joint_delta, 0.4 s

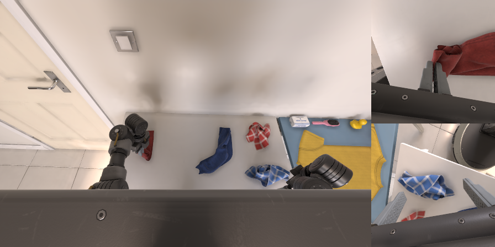R joints -15 -6 35 127 11 -112 -76, 235 -421 930, 0 0 -100, -51 86 0, 110. L joints 11 -4 6 77 -45 -107 107, 407 230 819, -26 10 -96, 88 -38 -28, 4. Torso joints 940. Base. Head 0 60. Camera 117 0 1619, 50 0 -87, 0 -100 0

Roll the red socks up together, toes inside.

L565498478378558437526502 B500500500
